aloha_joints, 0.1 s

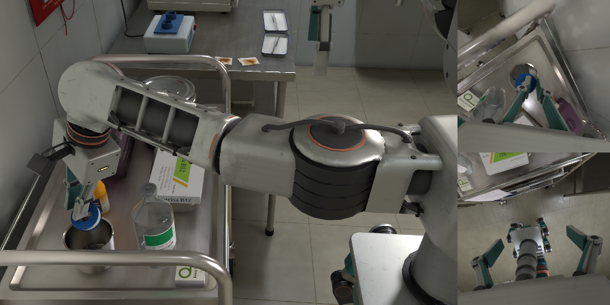R joints 113 33 -81 119 -108 122 -133, 398 -132 1087, 0 0 -100, 0 -100 0, 144. L joints 93 8 -88 37 -123 86 -127, 823 158 927, 33 -6 -94, 70 -65 28, 15. Torso joints 259. Camera 512 688 1489, 6 -78 -63, -100 -7 0
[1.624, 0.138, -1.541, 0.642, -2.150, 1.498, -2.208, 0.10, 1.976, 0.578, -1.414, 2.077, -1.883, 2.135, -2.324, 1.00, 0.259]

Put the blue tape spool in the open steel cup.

[1.593, 0.137, -1.543, 0.646, -2.156, 1.465, -2.178, 0.08, 1.976, 0.578, -1.414, 2.076, -1.884, 2.135, -2.324, 1.00, 0.259]
